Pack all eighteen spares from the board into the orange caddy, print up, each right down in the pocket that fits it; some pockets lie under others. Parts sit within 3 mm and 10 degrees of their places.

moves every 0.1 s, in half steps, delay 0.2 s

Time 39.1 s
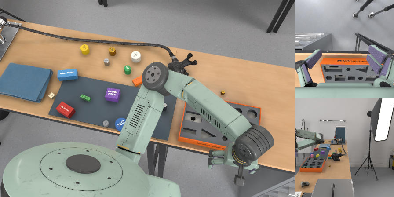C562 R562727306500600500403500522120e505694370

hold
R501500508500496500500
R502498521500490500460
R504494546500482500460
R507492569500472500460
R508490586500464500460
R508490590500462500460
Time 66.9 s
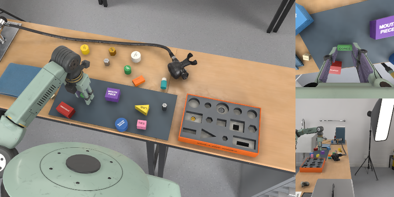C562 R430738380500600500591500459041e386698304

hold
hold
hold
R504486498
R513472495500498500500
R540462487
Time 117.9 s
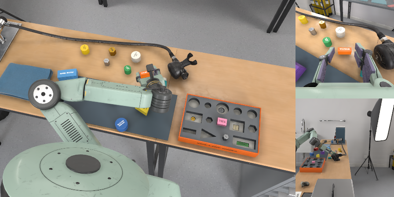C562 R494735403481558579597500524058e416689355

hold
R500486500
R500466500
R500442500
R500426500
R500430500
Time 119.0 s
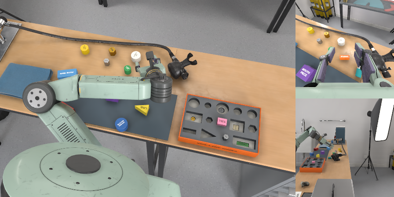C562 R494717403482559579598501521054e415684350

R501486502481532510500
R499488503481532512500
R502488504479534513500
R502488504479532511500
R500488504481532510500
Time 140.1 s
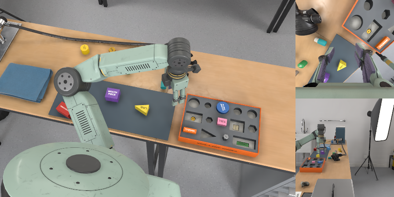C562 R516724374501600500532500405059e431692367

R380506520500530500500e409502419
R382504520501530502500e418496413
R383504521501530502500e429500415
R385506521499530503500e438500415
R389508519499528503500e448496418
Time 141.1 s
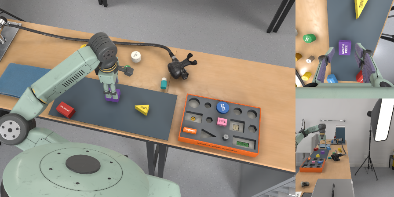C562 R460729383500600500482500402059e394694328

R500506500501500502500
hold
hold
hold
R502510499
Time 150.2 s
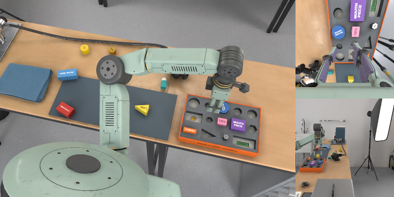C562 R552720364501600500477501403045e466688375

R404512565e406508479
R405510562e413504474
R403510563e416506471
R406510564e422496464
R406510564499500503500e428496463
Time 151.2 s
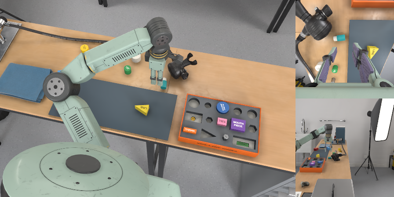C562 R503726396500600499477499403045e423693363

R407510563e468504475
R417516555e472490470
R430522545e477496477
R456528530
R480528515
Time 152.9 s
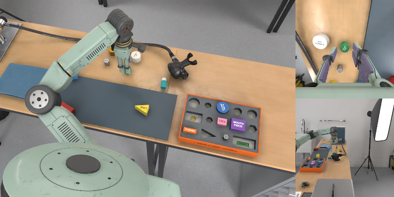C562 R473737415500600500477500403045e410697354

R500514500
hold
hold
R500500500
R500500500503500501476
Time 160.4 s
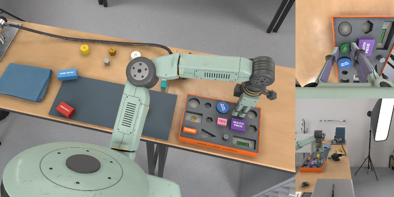C562 R580730362501600500476501403034e492687372

R422444557
R410468564
R407488568
R405498568
R402502572
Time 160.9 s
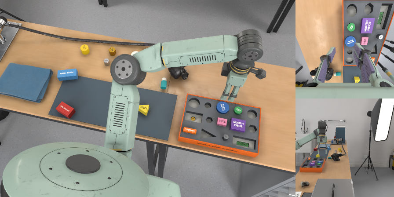C562 R565714373501600501476501403057e478682371

R403504569
R405502568
R405502568
R403502569
R403504569
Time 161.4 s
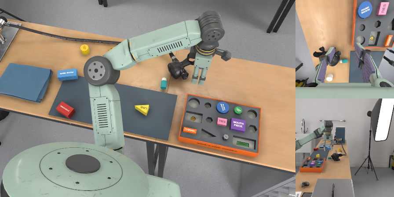C562 R540714390501600500476501403057e457685373

R405502568
R404502571
R405502568499500503500e456502484
R403504569e458490477
R403506569e463494479
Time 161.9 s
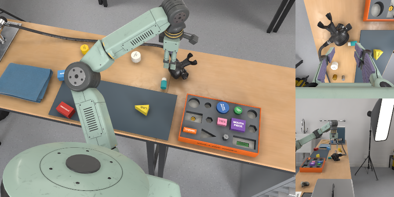C562 R515714408501600500476500403057e441690370

R403512569
R409528567
R417550561
R439566545
R463572526
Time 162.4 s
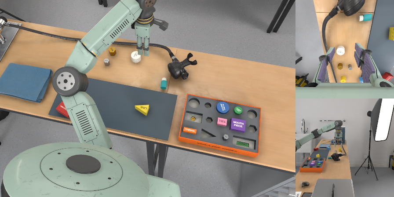C562 R491717426500600499476499403057e432691367

R485564511e478516494
R495546504e485498491
R500524500e492492492
R500510500
hold
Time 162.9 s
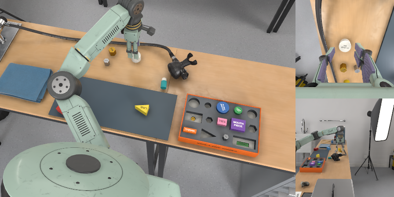C562 R481733432500600500476499403057e426697366

hold
hold
hold
R502508499
R501516497
R499522498
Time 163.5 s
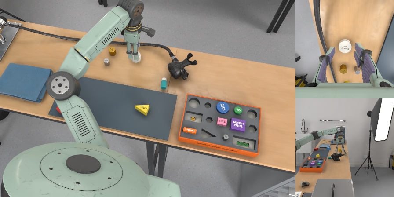C562 R481734432500600500476500403057e425696365

R499524498
R500520500
R500512500
R500506500
hold
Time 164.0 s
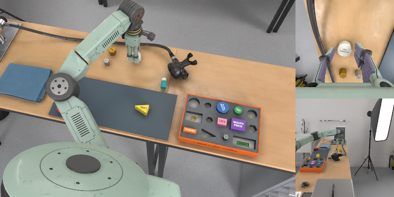C562 R481739432500600500476500403057e424699365

hold
R500500500500498500476
hold
hold
hold
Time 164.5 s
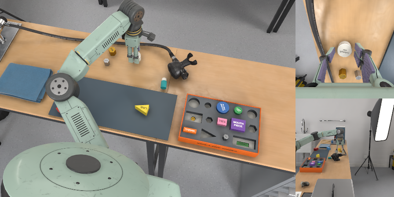C562 R481740432500600500477500403053e424699365

hold
hold
R500498500
R500490500500500500492
R500482500
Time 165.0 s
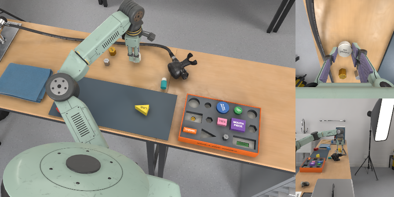C562 R481740432500600500477500403040e424699365

R500472500
R500466500
R500470500
R500482500
R500494500
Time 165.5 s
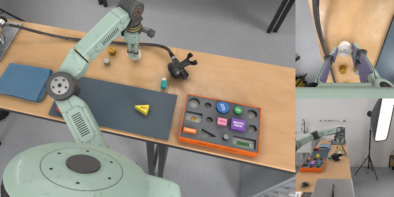C562 R481734432500600500477500403040e425697365

R500498500
hold
hold
R503498486
R506496469
R512490441
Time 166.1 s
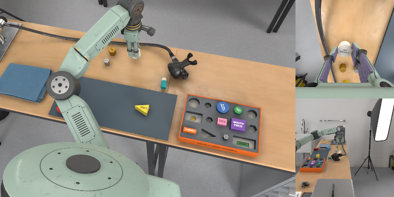C562 R481732432500600500477500403040e426696365

R519488416
R528486401
R538484395
R548484397497502499500
R555484400
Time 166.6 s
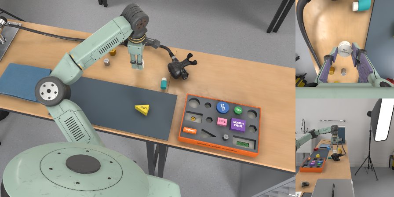C562 R486730413499600501477501403040e419693359

R566482405
R574482412
R583482419
R588482430
R597484437e570492542
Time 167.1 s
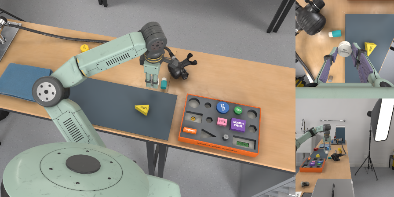C562 R502726389499600501476501403040e420687357

R601486446e580498546
R606488453e590492542
R602490463e593502541
R592498472e585510538
R573508482
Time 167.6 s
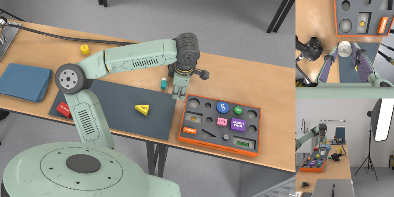C562 R527722375499600500476500403040e438683365

R542516491
R516520496
R500516500499500498500
hold
hold
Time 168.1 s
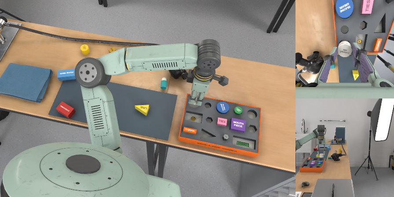C562 R540725371500600500476500403040e452684371

hold
hold
R500514500
R500526500
R500528500
R500522500
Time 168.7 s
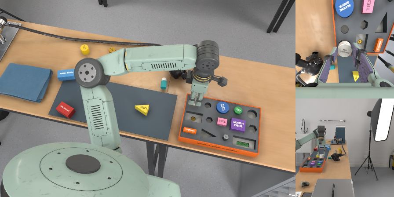C562 R540727371500600500476500403040e451685371

R500520500
R500522500
R500520500
R500516500
R500510500
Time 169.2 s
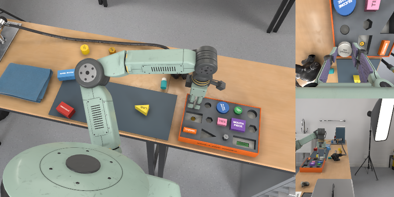C562 R540733371500600500476500403040e451688372

hold
hold
R500500500500500500514
R500500500500500500506
hold
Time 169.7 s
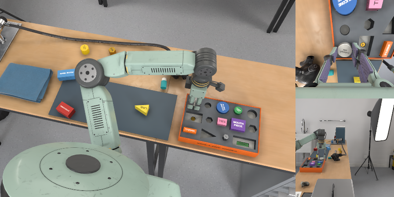C562 R540735371500600500476500403040e450689373

hold
R500498500
R500486500
R494470502
R476454515
R452448529500498500491
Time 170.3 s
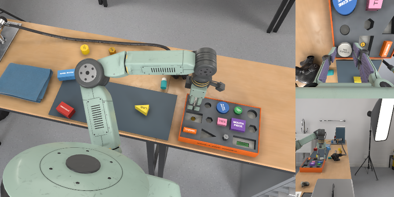C562 R540734372500600500476500403046e450688373

R427460544500494500500
R412478553500494500500
R405494558500494500500
R401504559
R405508558501494502500
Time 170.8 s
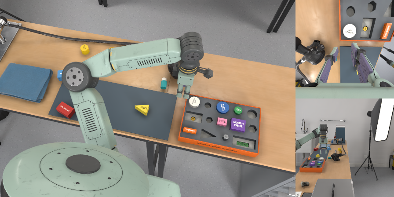C562 R526724379501600500479500402037e439687368

R404508560501494502500
R401508559501494502500
R403508559501496502500e445496458
R403508559501494502500e451490456
R403506559501494502500e457500464
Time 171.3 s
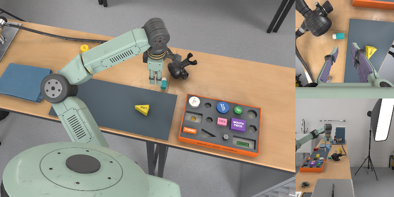C562 R501725395501600500484500401037e422694362

R405508558500494500500
R403510559
R405510558501496502500e477490471
R403510559501494502500e481482471
R403508559503494501500
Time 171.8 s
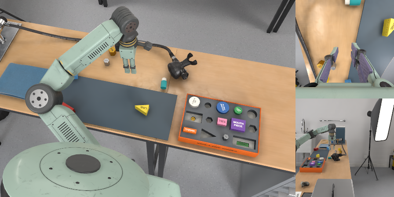C562 R476727409501600499488499401037e411695354

R407512557503494501500
R424518547501496502500
R441522536501496502500
R466526521
R489524509
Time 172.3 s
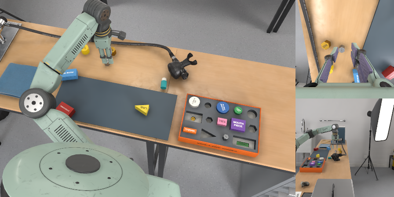C562 R452730423500600499493499400037e407695350

R501516502
hold
hold
hold
hold
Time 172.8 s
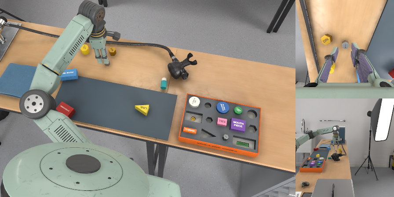C562 R448735426500600500494500400037e406698350

R501508497
R502516495
R502524495
R501524497
R500520500
R500514500
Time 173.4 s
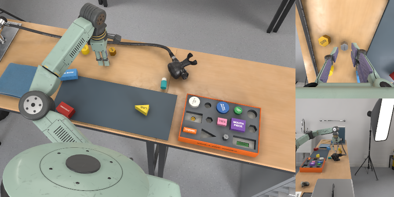C562 R448738425500600500494500400037e405699349

hold
hold
hold
R498500501500500500476
hold
hold
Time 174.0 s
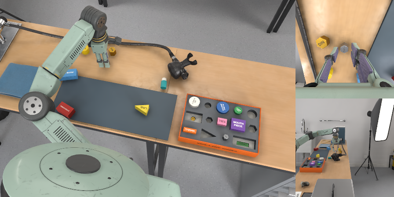C562 R448740425500600500494500400037e405701349

hold
hold
hold
hold
hold
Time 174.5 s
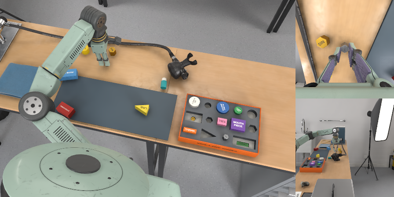C562 R448740425500600500494500400021e404701349

R500496500
R500488500500500500490
R502476499
R502466499
R500466500
R500476500
